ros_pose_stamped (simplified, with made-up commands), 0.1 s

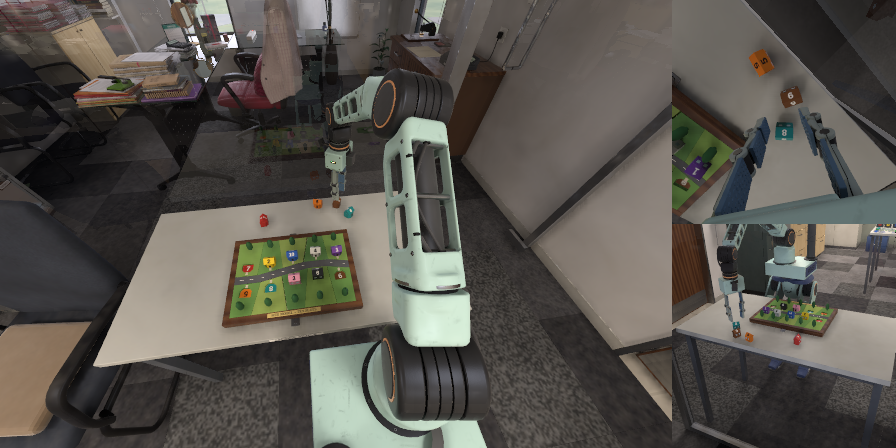R 639 37 823, -2 0 -100, 87 -50 -2, 46. Base. Camera -3 125 1412, 63 -8 -77, -12 -99 0
pose: {position: {x: 0.6391, y: 0.0368, z: 0.8232}, orientation: {x: -0.865, y: -0.502, z: 0.007, w: 0.006}}
gripper: {position: 0.0460}
base: {forward: 0.0000, left: 0.0000, turn_left: 0.000}

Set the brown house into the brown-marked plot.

pose: {position: {x: 0.6566, y: 0.0345, z: 0.8228}, orientation: {x: -0.846, y: -0.533, z: 0.004, w: 0.003}}
base: {forward: 0.0000, left: 0.0002, turn_left: 0.000}
